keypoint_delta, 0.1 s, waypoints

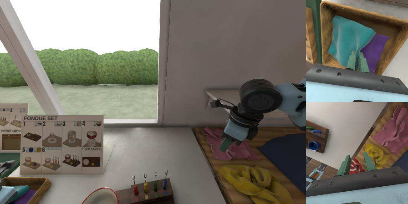R 267 317 258, 0 99 10, 70 -8 71, 39. L -560 521 141, -29 96 -2, 96 29 1, 10. Base. Head 0 29. Camera 575, 0 48 88, 100 0 0

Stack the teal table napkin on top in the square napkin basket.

R500501501499499499500500499 L515507500502500500510504500 B501499500 E501500
